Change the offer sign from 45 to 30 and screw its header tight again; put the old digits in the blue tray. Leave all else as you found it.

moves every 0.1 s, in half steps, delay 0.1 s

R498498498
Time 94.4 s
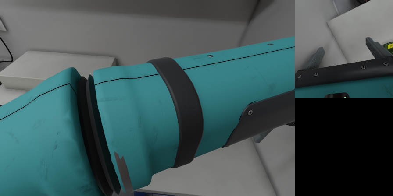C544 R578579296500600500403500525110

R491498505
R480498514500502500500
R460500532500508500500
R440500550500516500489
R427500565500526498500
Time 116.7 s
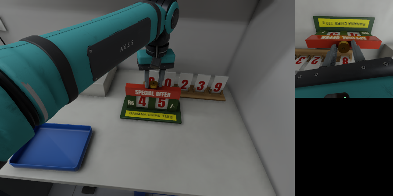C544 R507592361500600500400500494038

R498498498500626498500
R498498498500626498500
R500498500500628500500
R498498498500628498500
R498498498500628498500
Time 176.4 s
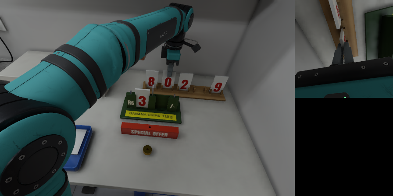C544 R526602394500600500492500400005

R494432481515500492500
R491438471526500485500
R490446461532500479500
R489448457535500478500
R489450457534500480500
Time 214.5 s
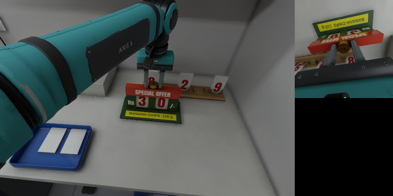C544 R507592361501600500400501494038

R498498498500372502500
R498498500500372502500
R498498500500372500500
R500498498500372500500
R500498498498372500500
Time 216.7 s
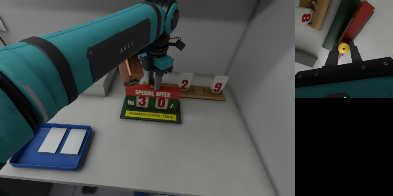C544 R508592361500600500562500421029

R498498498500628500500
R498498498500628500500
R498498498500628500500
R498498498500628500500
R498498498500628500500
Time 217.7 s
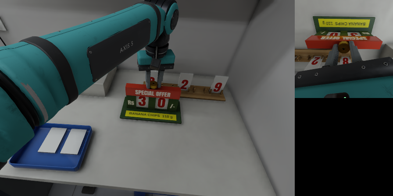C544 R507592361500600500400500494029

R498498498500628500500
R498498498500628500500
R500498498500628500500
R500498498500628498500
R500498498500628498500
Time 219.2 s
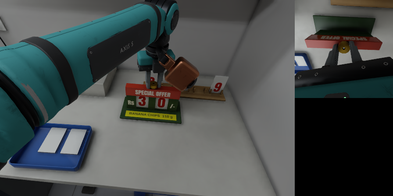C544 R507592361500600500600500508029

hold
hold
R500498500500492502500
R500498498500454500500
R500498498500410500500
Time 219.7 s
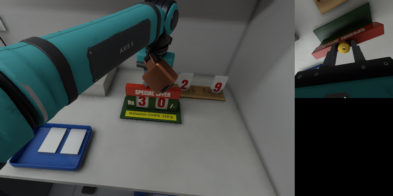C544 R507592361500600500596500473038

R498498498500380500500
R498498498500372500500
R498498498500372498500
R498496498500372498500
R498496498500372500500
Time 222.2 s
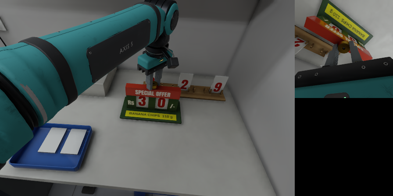C544 R507592361500600501426500432029

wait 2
R498498498500544500500
R500498498500588500500
R500498498500616500500
R500498498500618500500
R498498498500620500500
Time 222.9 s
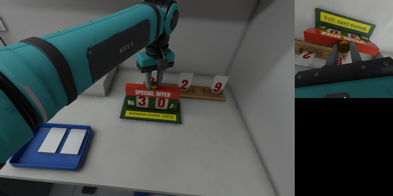C544 R507592361500600500404500471028

R498498498500620500500
R498498498500620500500
R498498498500618500500
R498498498500620500500
R498498498500620500500
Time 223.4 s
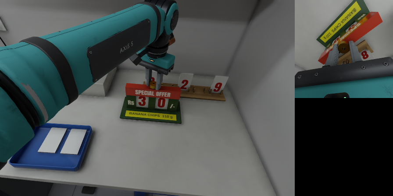C544 R508592361500600500422500562028

R498498498500620500500
R498498498500618500500
R498498498500620500500
R498498498500620500500
R498498498500620500500
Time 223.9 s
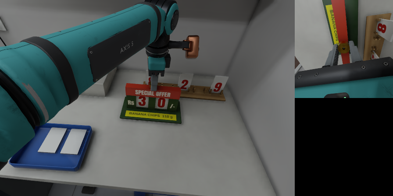C544 R508592361500600500507500600028

R498498498500620500500
R498498498500620500500
R498498498500612500500
R498498498500578500500
hold
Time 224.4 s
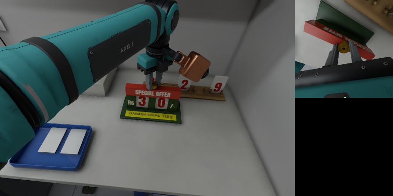C544 R507592361500600500585500552028

hold
hold
R498498498500502500527
hold
hold
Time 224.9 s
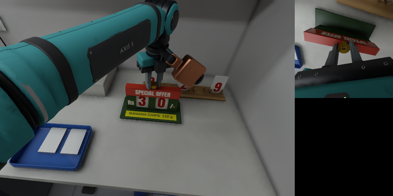C544 R507592361500600500592500538035

hold
R500494500
R500482500
R498466498
R496446496504500496503
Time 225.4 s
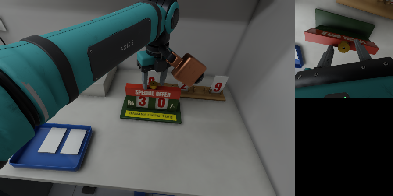C544 R508591361500600500593500537056

R495434491511500493518
R490430483521500488500
R487436474532500483517
R480444464536500480500
R476452457539500478516
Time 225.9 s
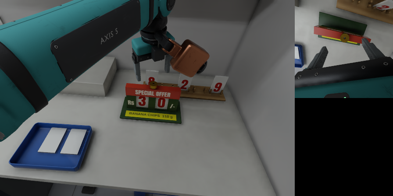C544 R506577358508599515592487536091

R473460455539500478500
R471464451539500478500
R469468448539500478503
R470470446536500480500
R473478453528500485500
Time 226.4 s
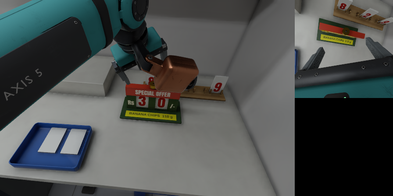C544 R500568348524587543588461529110

R480484462517502490500
R488492477
R495496489502500498500
hold
hold
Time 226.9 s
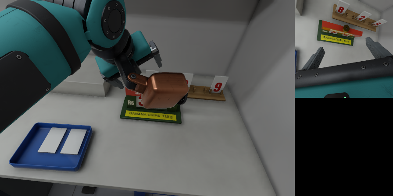C544 R496566341530580552585453524110

hold
hold
hold
hold
hold
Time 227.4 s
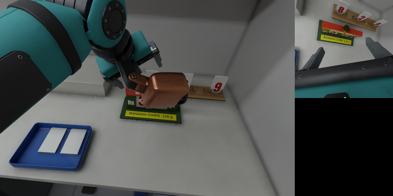C544 R496566341529580552585453524110

hold
hold
hold
hold
hold
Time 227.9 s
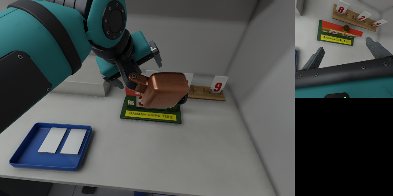C544 R496566341529580552585453524110

done
